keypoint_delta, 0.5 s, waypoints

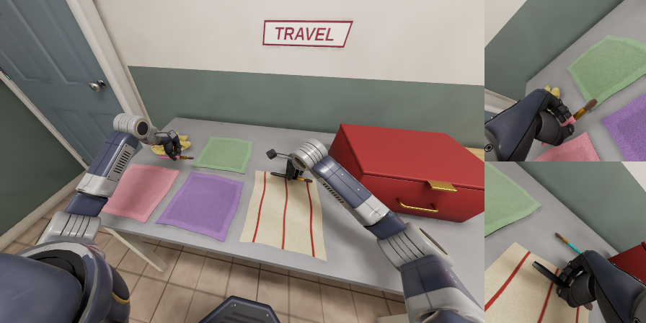R 194 491 448, 1 100 0, 22 0 98, 9, tips 16 33 124, 22 58 126, 4 57 124, -13 55 122, -28 54 109. L -285 451 523, 0 100 0, -18 0 -98, 9, tips 16 -33 124, 21 -58 126, 4 -57 125, -13 -54 122, -28 -55 109. Base. Head 12 43. Camera 1336, 0 68 73, 100 0 0

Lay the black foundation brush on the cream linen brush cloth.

R481509485501500510496500491t499517494i498488495m500498499r500497499l500501500 L589499467502499510499499491t499483495i499512495m500503499r500502499l500499500 B500500500
